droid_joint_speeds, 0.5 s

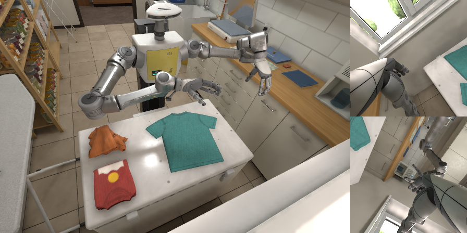R joints 70 53 -60 131 17 -31 -15, 599 47 324, 91 40 -10, -40 92 2, 104, tips 9 -10 133, 25 112 135, 7 113 135, -11 113 131. L joints 55 75 -15 125 77 -101 53, 574 355 297, 0 0 -100, -100 0 0, 104, tips 9 10 133, 25 -112 135, 6 -113 135, -11 -113 131. Torso joints 636. Base. Camera 1039 -381 829, -58 33 -74, 41 91 9

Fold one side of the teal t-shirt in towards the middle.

[-0.03, -0.43, 0.35, -0.08, 1.12, -1.11, 0.86, 0.00, 0.000, 0.000, 0.000, 0.000, 0.000, 0.000, 0.000, 0.000, 0.000, 0.000, 0.000, 0.000, 0.01, 0.00, 0.00, 0.00, 0.01, -0.01, 0.00, 0.00, 0.000, 0.000, 0.000, 0.000, 0.000, 0.000, 0.000, 0.000, 0.000, 0.000, 0.000, 0.000, -0.003, 0.000, 0.000, 0.000]
